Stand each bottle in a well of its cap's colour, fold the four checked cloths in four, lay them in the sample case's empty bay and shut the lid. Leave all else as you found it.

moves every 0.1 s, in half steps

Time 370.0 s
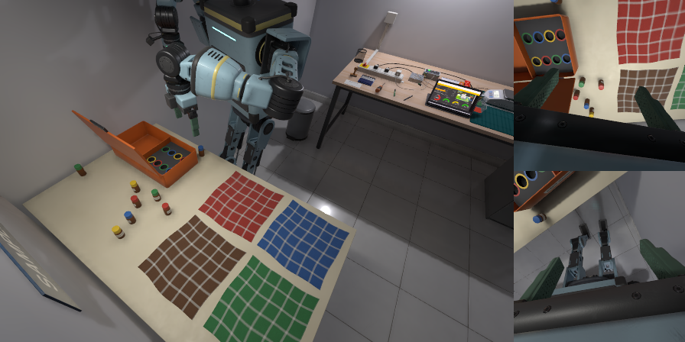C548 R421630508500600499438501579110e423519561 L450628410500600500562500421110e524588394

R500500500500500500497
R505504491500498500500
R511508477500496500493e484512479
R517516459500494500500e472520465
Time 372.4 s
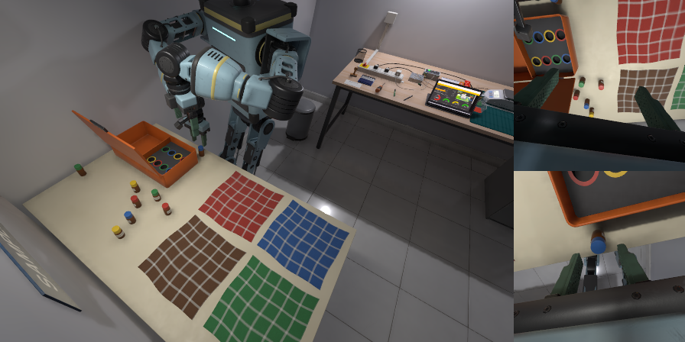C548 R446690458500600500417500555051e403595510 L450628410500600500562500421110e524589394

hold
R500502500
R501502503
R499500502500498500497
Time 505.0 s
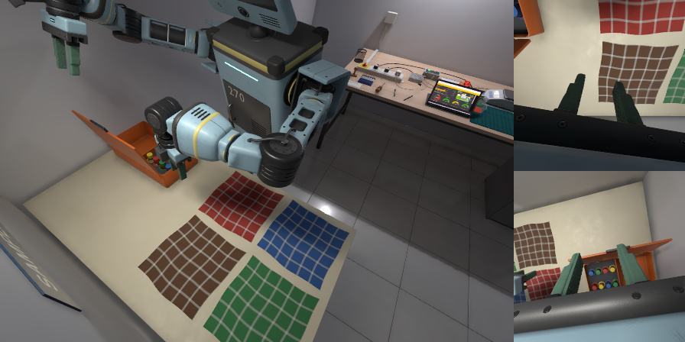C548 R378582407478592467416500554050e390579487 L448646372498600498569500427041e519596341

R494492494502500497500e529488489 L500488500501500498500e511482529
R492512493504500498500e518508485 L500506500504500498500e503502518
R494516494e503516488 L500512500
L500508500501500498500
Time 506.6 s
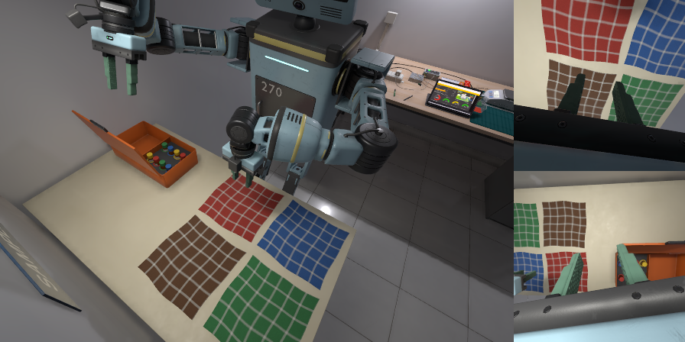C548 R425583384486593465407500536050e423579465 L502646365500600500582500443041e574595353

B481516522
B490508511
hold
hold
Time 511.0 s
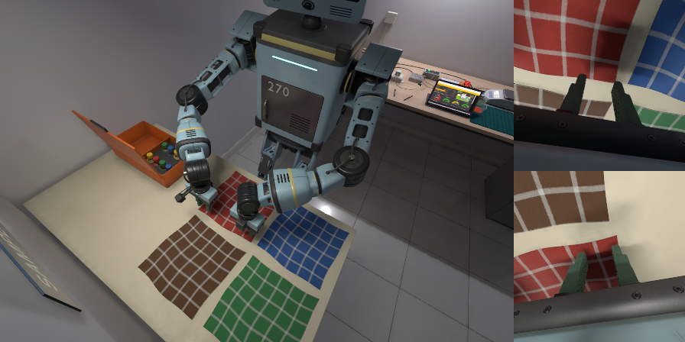C548 R461703377500600500416500555036e447630451 L503703351500600500583500445038e575623364

R500534496 L499534495
R500528496 L499530497
R500522496 L500520500
L500510500
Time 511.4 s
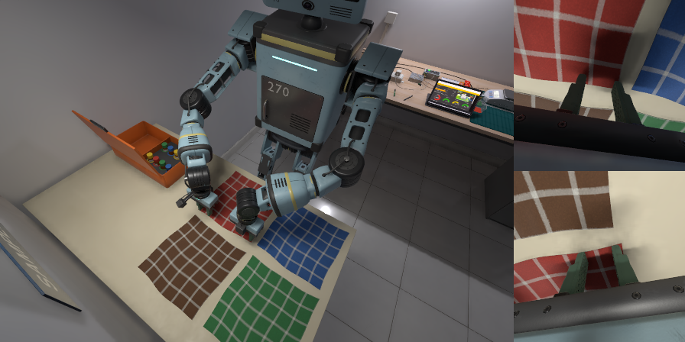C548 R461709376500600500416500555036e450633449 L503709350500600500584500445038e573626366

L500504500
hold
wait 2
R500504500 L500502500
R500506500 L500506500
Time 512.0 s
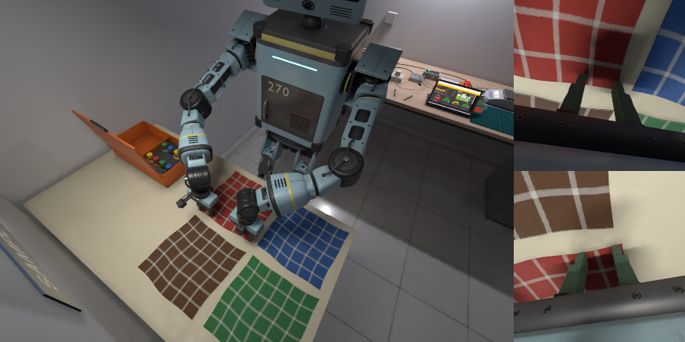C548 R461709376500600500416500555036e450633449 L503709350500600500584500445038e573626366

R500508500 L500508500
R500506500 L500508500
R499508502 L500506500
L500506500
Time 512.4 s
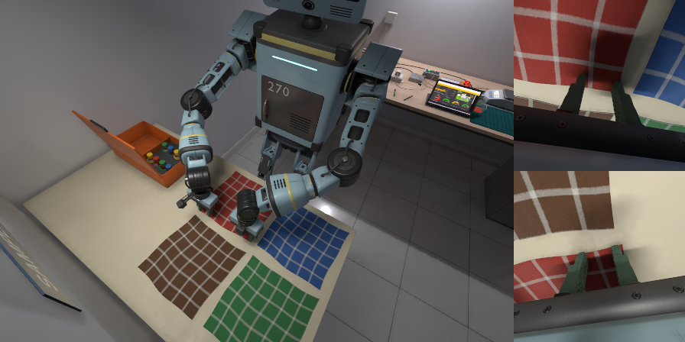C548 R461710376500600500416500555036e450633449 L503711350500600500583500445038e573627366

L499508497500500500497
R500506500502500501494 L500508500500500500492
R503506499 L498506499500500500504
R500506500502500501495 L497506501500500500497
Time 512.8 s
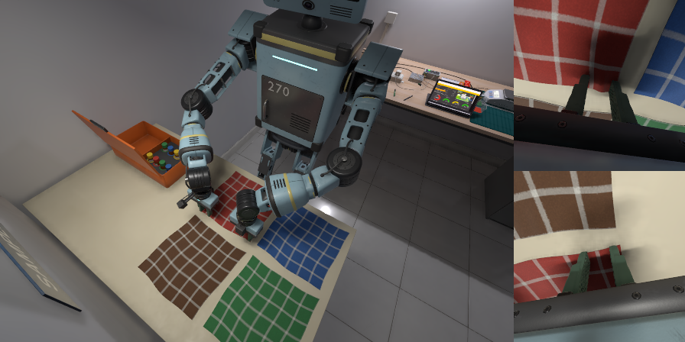C548 R462710376500600500416500555030e451633449 L503711350500600500583500445031e572627367

R501506498
R501506498500500500495 L497504501500500500494
L496504502
R501506498501500503495 L496504502500500500496
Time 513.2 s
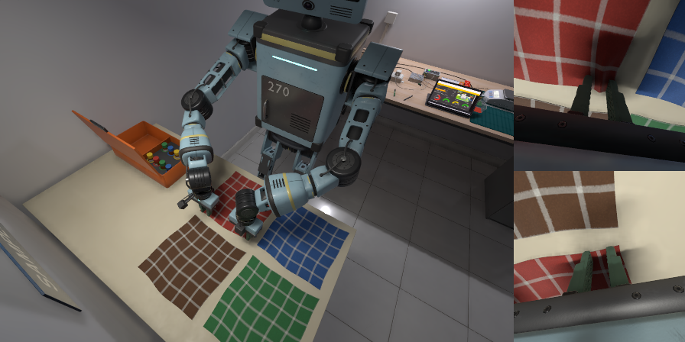C548 R462710375501600500416501555021e451633449 L502711351500600500584500445022e572627367

R504504498 L495504504
R504504498500500500496 L496504502500500500495
R504506498 L494504503
R504506498500500500496 L495504501500500500496
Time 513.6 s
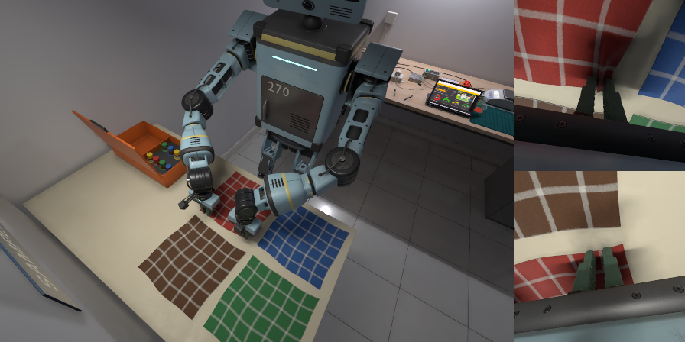C548 R463710375500600500416501555013e452633448 L502711351500600500584500445013e571627367

R505506496 L496506502
R504506498502500501497 L496506502501500498497
R504506498
R504506498 L496506502
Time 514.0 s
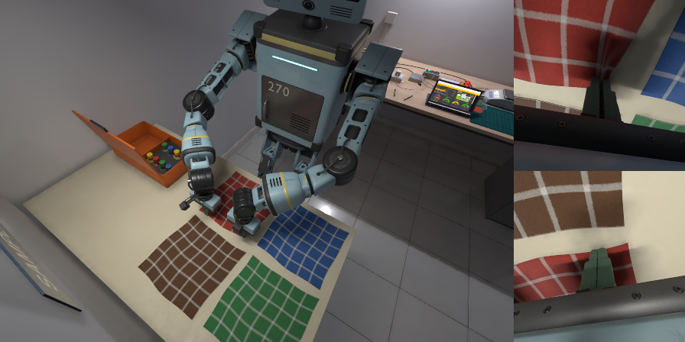C548 R464710374500600500416500554000e453633447 L501711352500600500584499445003e570627368

L495506504
R504506498 L495506504
R504506498 L496506502
hold
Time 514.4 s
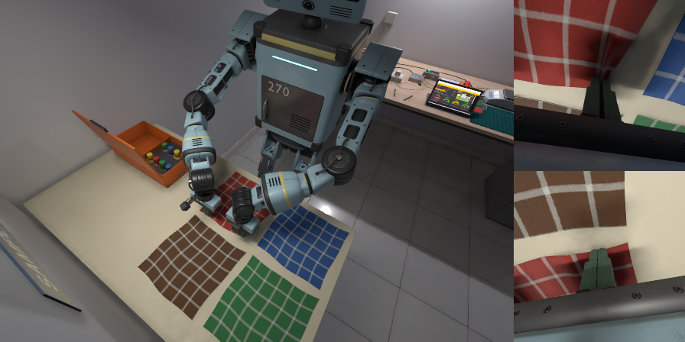C548 R465710374500600500416500555000e453633447 L500711352501600500584499445003e569628368

hold
hold
R500498500
R500490500498502499526
R498484503
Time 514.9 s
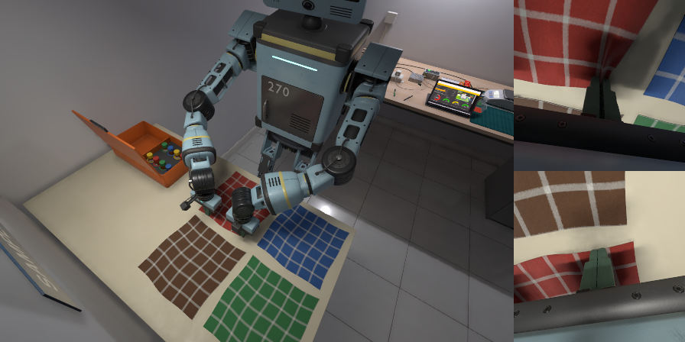C548 R465709374500600500416500555000e453633447 L500711352501600500583499445003e569628368

R493486508500500500540
R490494508501500498539
R492500505501500498500
R495504504
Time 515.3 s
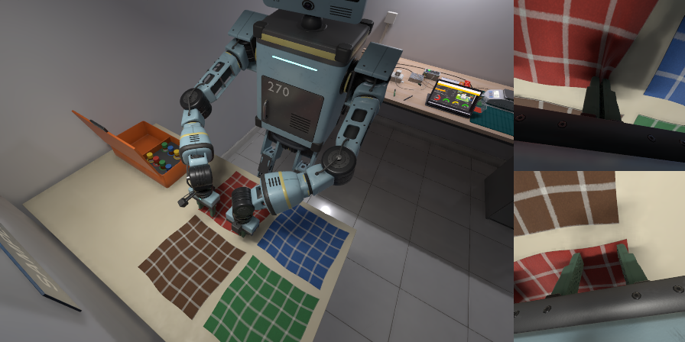C548 R463707375501600500417501555053e450633449 L500711352501600500583499445003e569628368

hold
R500504500
hold
hold
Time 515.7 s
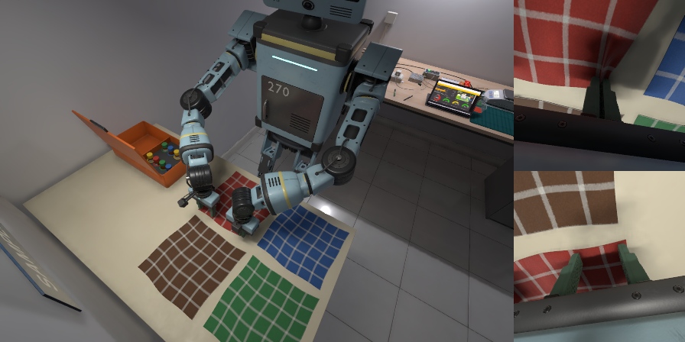C548 R463707375501600500416501555053e450633449 L500711352500600500583499445003e569628368

hold
R496508502
R491518504
R490522506
R495516504
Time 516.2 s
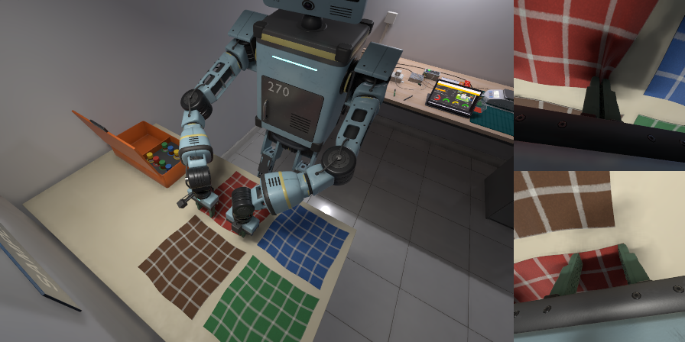C548 R462710376501600500417501555053e450634450 L500711352500600500583499445003e569628368

R498514503500500500497
R498512503502500501509
R498510503
hold
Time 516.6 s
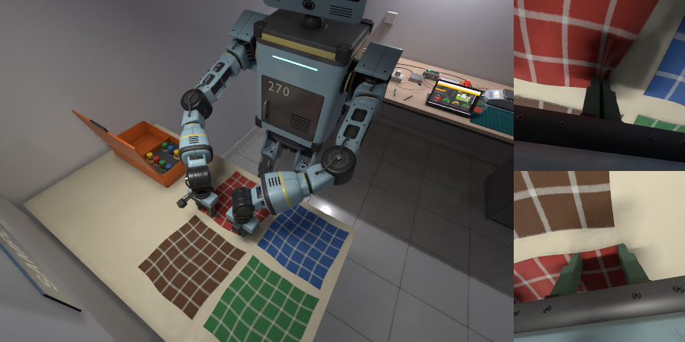C548 R462710376501600499417501555052e450634450 L500711352500600500583500445003e569628368

R500508500502500501493
R503508499
R503506499502500501496
R504506498
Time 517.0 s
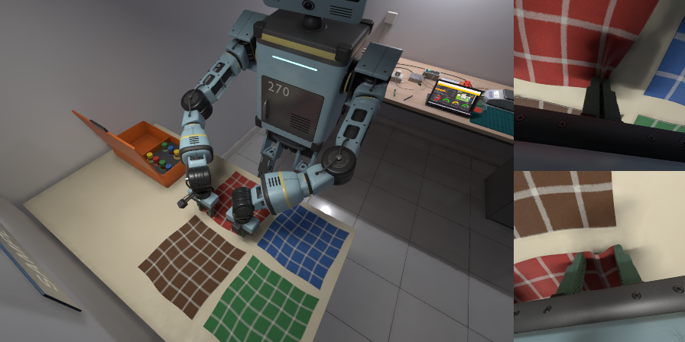C548 R462710376501600500417501555041e451634450 L500711352500600500583500445003e569628368

R504506498502500501494
R505506499
R503506499500500500495
R504508498
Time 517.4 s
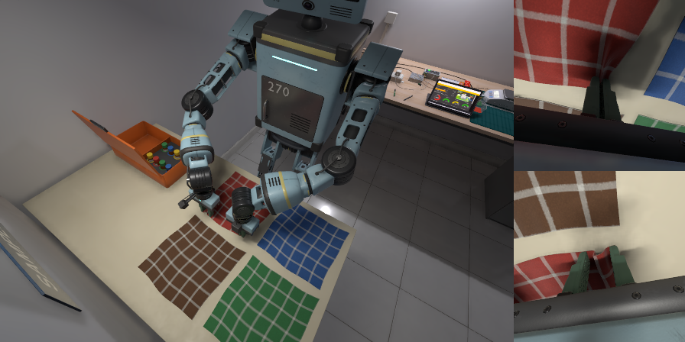C548 R463710375501600499417501555030e451634449 L500711352500600500583500445003e569628368

R504508498502500501494
R506506497
R505508499502500501496
R505508499
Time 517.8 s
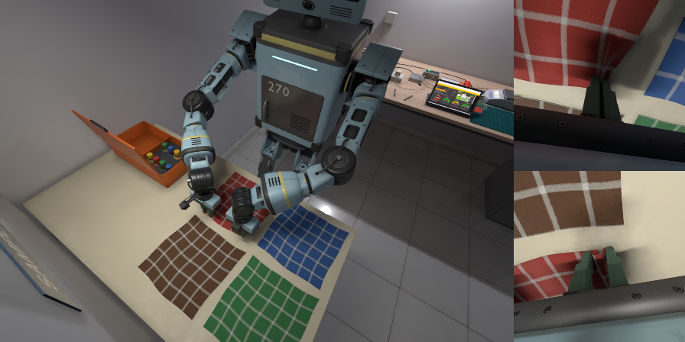C548 R464710375501600500417501555020e452634448 L500711352500600500583500445003e569628368

R504508498500500500494
R506508497
R504508498500500500496
R505508499
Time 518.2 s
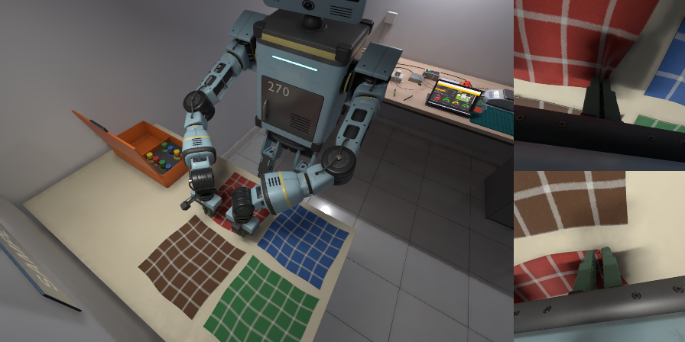C548 R465710374501600499417501555011e453634448 L500711352500600500583500445003e569628368

R505508499502498501495
R506508497
R506508497500500500500
R506508497
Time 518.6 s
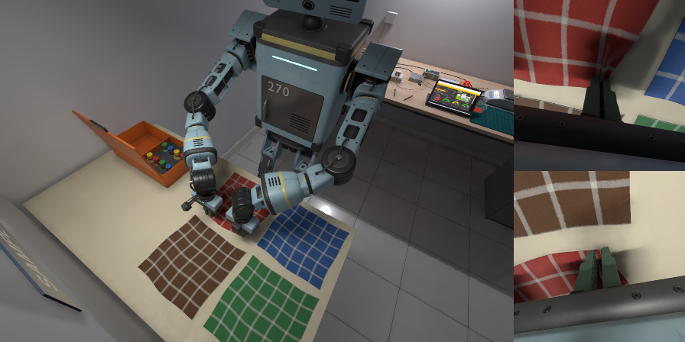C548 R466710373500600500416500555009e454634447 L500711352500600500583500445003e569628368

hold
hold
R503506499
hold
hold
